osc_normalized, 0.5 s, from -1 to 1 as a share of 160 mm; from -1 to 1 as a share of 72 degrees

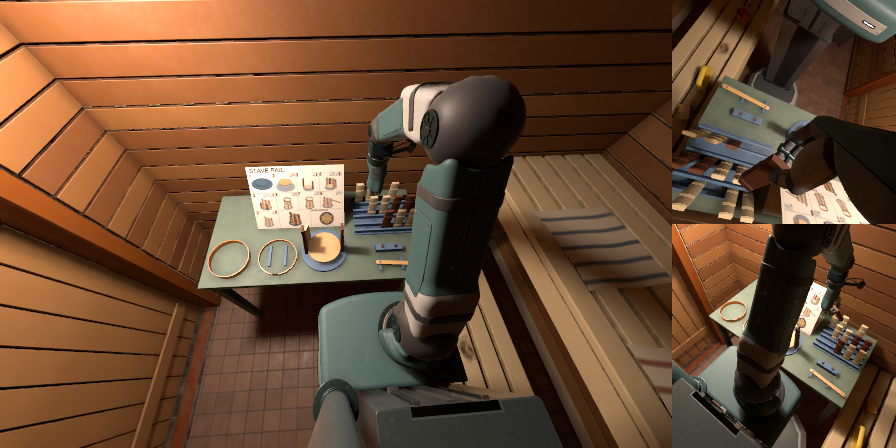R 538 -17 1147, 55 -23 -80, -74 31 -60, 7, tips 15 36 124, 23 58 124, 6 57 125. Base. Head -4 58. Camera 7 168 1744, 53 -4 -85, -7 -100 0

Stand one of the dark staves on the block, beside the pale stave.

[0.064, 0.570, 0.049, 0.011, -0.025, -0.443, 1.00, 0.000, 0.000, 0.000, 0.000, 0.000, 0.000, 0.000, 0.000, 0.000, 0.000, 0.000, 0.000, 0.000, 0.000]
